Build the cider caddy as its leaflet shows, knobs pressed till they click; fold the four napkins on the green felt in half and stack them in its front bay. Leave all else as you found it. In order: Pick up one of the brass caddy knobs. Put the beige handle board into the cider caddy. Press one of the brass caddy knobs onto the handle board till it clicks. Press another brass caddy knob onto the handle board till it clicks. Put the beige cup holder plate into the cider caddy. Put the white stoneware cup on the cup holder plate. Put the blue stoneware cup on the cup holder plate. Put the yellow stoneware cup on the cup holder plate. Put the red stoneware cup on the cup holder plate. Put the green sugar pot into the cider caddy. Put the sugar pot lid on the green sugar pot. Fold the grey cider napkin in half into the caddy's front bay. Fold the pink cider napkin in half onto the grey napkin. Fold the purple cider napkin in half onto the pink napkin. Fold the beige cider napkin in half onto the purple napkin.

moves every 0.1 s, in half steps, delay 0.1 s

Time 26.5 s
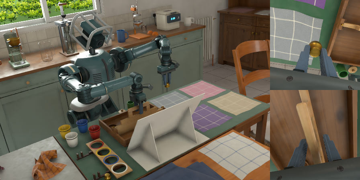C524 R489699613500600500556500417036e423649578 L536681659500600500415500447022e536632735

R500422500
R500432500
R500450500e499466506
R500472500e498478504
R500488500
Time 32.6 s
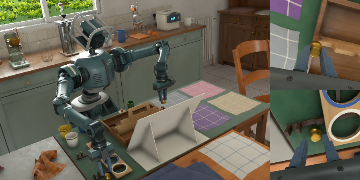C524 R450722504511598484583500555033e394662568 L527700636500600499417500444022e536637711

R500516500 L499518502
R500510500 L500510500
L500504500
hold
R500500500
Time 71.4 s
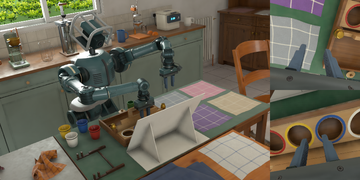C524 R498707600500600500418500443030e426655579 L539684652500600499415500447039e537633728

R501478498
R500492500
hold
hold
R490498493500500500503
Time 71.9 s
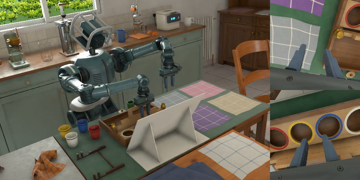C524 R498703600500600500418500443030e426652580 L539684652500600499415500447039e537633728

R479494484500500500509
R463486472
R449480460500500500507
R441476453e437486470
R435476451500500500507e432484471
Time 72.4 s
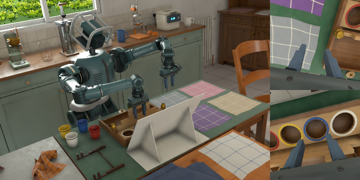C524 R489699593500600500417500444046e418651575 L539684652500600499415499447039e537633728

R435478452500498500500
R432480453502496501505
R430484457502490501500
R428492460499484502505
R425498463499478502500
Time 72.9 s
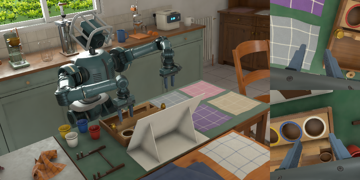C524 R470694580500600500421501439063e398648569 L539684652500600499415499447039e537633728

R423502467500476500505
R422504468500474500500
R423504467500474500505
R423504467499474502500
R420504467499474502504
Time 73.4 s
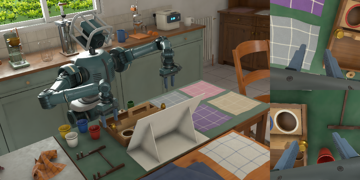C524 R449695571501600500437500422074e377650567 L539684652500600499415499447039e537633728

R420502467500474500500
R423502467500474500505
R423504467502474501500
R422504468501474503505
R420502467499474502500
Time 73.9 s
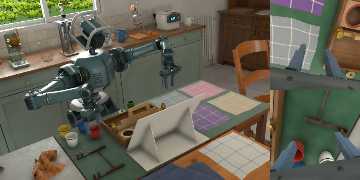C524 R426696561500600500461500408088e352653573 L539684652500600499415499447039e537633728

R421502466500474500504
R424502468500474500500
R432504471500476500500
R448502480500482500500
R468502488500490500500
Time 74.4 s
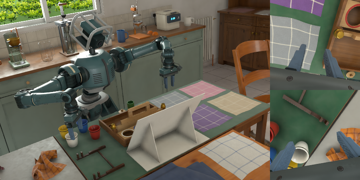C524 R408696554501600500481500402092e339653581 L539684652500600499415499447039e537633728

R485500494499496502500
R496500498499498502503
hold
hold
hold
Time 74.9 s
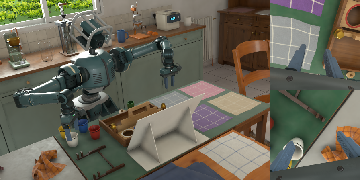C524 R405696553500600500484500401092e337654583 L539684652500600499415499447039e537633728

hold
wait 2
B499502498
B498507492
B498515483
B497523475
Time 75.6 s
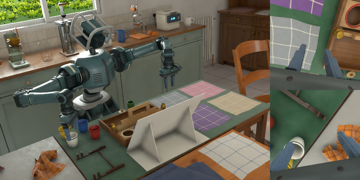C524 R403696555500600500482500402095e336654587 L540684652500600499414500450039e539633728

B497528469
B496531465
B496532464
B496530466
B497526470
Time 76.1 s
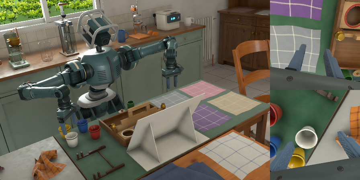C524 R396696570500600500470500404095e333654606 L543684649500600499408500460039e550633725

B498521476
B498514484
B499506493
hold
hold
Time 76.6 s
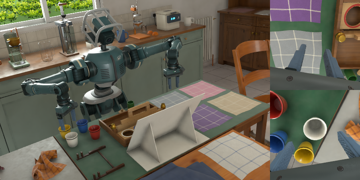C524 R393696577500600500464500407095e332654621 L545684648500600499406500466039e558633722

hold
hold
hold
R500510500500502500500
R500520500500504500497
R499536502500506500500
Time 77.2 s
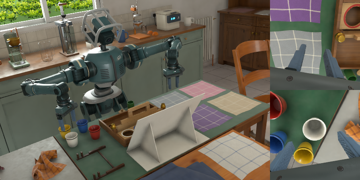C524 R393698577500600500464500407094e332654621 L545684648500600499406500466039e558633722

R500550500500508500500
R500552500500508500500
R500550500500506500500
R500544500
R500536500
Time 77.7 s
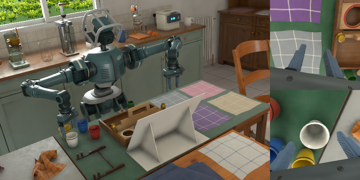C524 R393711577500600500458500409092e332655621 L545684648500600499406500466039e558633722

R500526500
R500516500
hold
hold
hold
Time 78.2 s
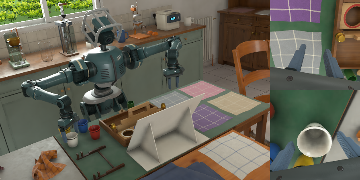C524 R393716578500600500458500409092e332655621 L545684648500600499406500466039e558633722

R500500500500500500497
hold
R500500500500500500497
hold
R500500500500500500497
hold
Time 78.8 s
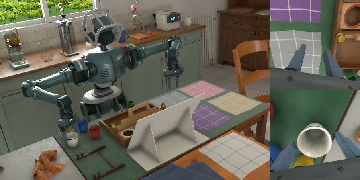C524 R393716577500600500458500409086e332655621 L545684648500600499406500466039e558633722

R500500500500500500497
hold
R500500500500500500497
hold
R500500500500500500497
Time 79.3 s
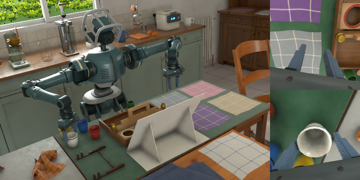C524 R393716577500600500458500409077e332655621 L545684648500600499406500466039e558633722

hold
R500500500500500500497
hold
R500500500500500500497
hold
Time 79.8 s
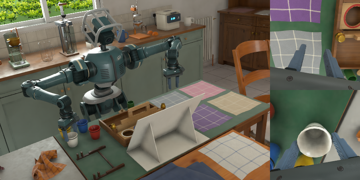C524 R393716577500600500458500409071e332655621 L545684648500600499406500466039e558633722

R500500500500500500497
hold
R500500500500500500497
hold
R500500500500500500497
hold
hold
R500500500500500500497
hold
hold
R501500498
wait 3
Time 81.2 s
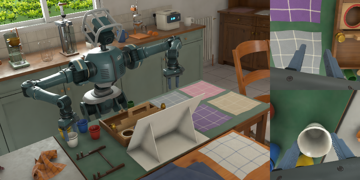C524 R393716577500600500458500409066e332655621 L545684648500600499406500466039e558633722

R500494500
R500484500
R503468499
R506454497
R514440494
R526434489
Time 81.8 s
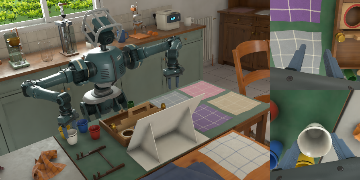C524 R394709577500600500458500409066e332655621 L545684648500600499406500466039e558633722

R542440484
R557450482
R572470483
R583486482e565492453
R588496483e569492455
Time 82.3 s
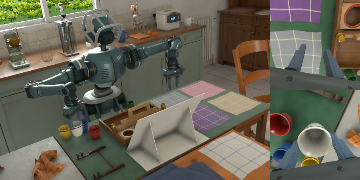C524 R407695573500600500458500409066e343654611 L545684648500600499406500466039e558633722

R588498483e571496458
R587498484e573496464
R589496485
R590496488
R587498493
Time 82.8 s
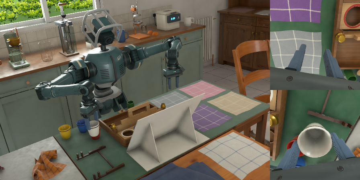C524 R433694568499600500458500409066e368652597 L545684648500600499406500466039e558633722

R584500508
R583502523
R581502535
R578504541
R575506541
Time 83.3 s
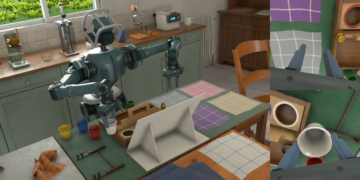C524 R456695573499600500458500409066e387652594 L545684648500600499406500466039e558633722

R570508539
R555518533
R543526527
R526524516
R513516509
